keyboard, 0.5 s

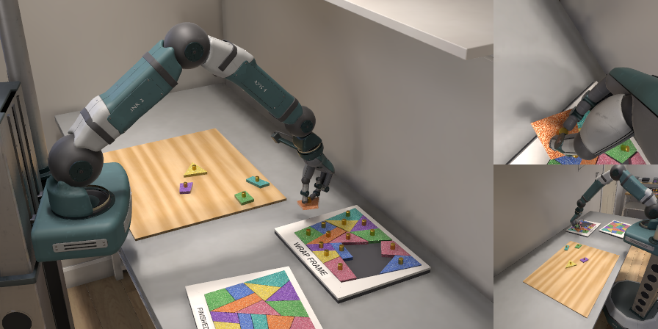R 139 910 1540, -20 95 -24, 78 31 55, 6, tips 20 20 125, 19 42 117, 5 40 64. Base. Camera 985, -2 46 89, 100 4 0

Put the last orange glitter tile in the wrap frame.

> d89 f1 s105 k3 e3 l1 x6
